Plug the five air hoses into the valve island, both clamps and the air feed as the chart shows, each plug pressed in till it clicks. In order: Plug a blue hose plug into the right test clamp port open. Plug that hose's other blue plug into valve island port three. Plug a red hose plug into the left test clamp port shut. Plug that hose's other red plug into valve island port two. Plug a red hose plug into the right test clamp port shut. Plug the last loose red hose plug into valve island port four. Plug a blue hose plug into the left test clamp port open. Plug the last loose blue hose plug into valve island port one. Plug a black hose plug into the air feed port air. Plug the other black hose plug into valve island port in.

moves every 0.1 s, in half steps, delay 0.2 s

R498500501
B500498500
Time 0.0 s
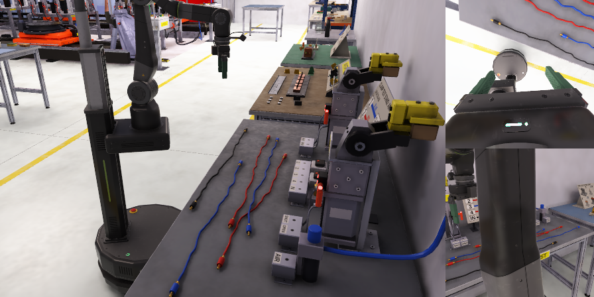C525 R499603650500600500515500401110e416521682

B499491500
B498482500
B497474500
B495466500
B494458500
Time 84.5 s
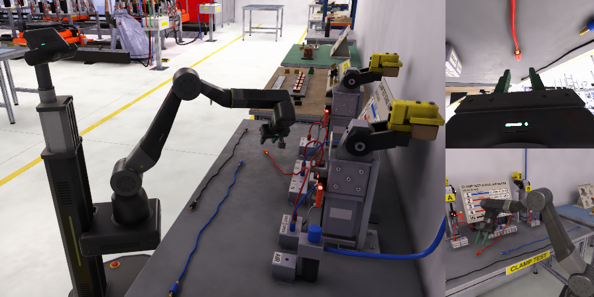C525 R546667615483573566403499476040e467593575

R499500507502502499500
hold
hold
hold
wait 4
R499500498
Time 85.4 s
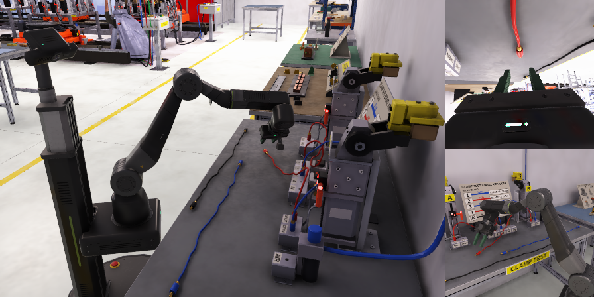C525 R547667617485571569402500478040e468593576

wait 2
R497498499
hold
R497502499500500500486
R496520500
R496540500
R496548500
R495546498503500501500
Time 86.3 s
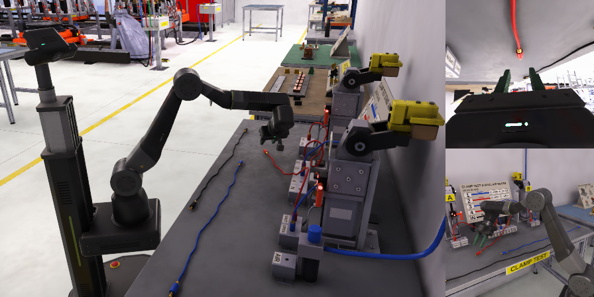C525 R547670617485571569402500478040e468593576

R495530498
R497514499
hold
R498502501
R498500501499500498474
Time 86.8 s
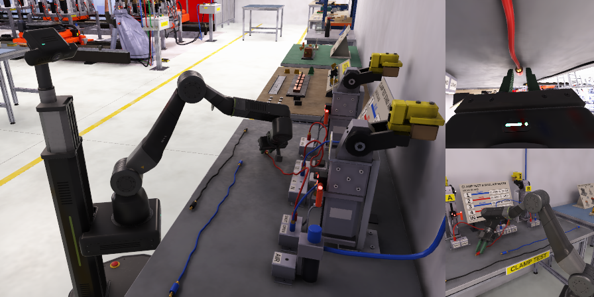C525 R546679617484570570402500478026e471596576

hold
R497498499500500500500
hold
hold
hold
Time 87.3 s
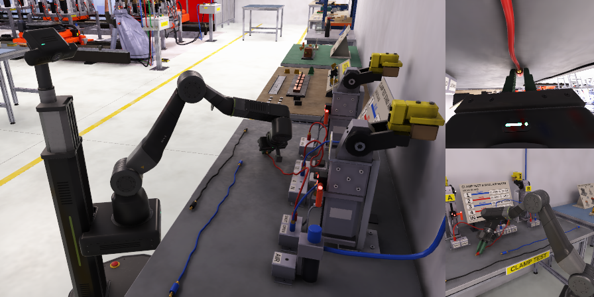C525 R546680617485570569402500478015e471596576

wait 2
R499470498492498498500
R498442496484496495500
R499420487474496494500
R502412471468494492500
R505420451466490492500
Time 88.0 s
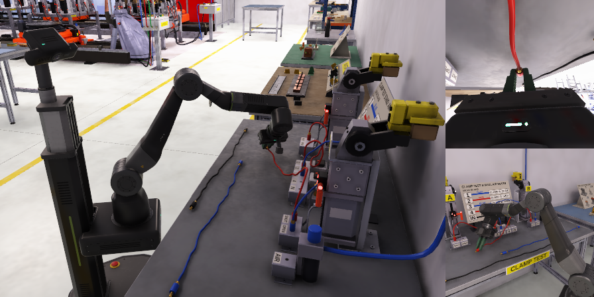C525 R546669616485578560403500476014e466592577

R508438432465488490500
R510450419465488490500
R510454415466488489500
R511456412465488487500
R510456410464490485500
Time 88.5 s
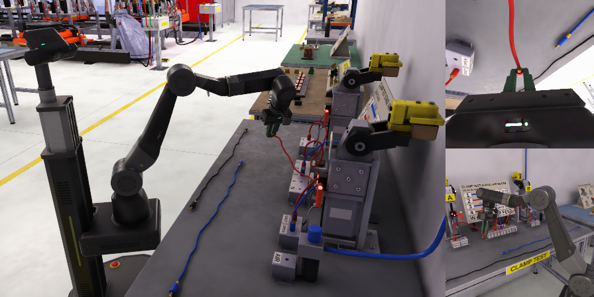C525 R548653599488593534405500467014e462590577

R511456412464490485500
R511456412464488485500
R511460412466488484500
R511464412466488484500
R513468411466488484500
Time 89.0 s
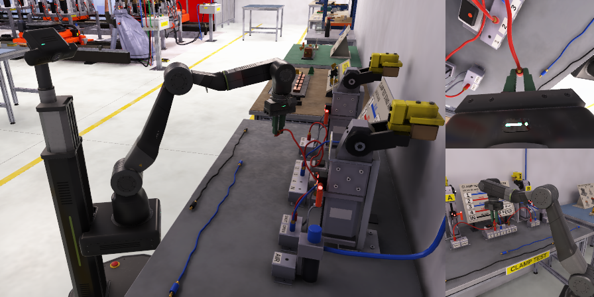C525 R552640573501600498410500457014e459588575

R514472410467488482500
R515480407467488482500
R518488408467488482500
R520500407468488479500
R521510406470488478500
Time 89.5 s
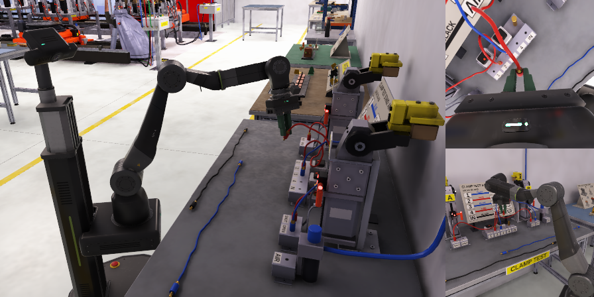C525 R556633548519593469415500447014e454585572

R523522405470488478500
R527536408470488478500
R524550418473490480500
R520562437479492482500
R511574471487494489500
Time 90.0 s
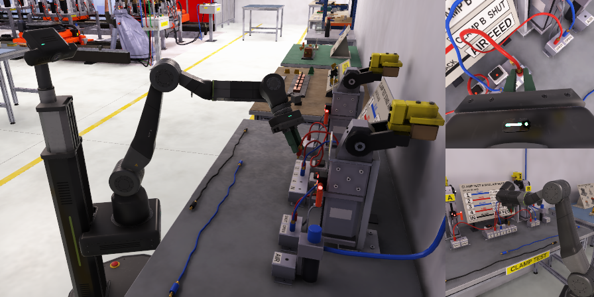C525 R563639525538578450420500439014e450583568

R505578504
R504562532
R505540547
R505526554
R505522554500500500500
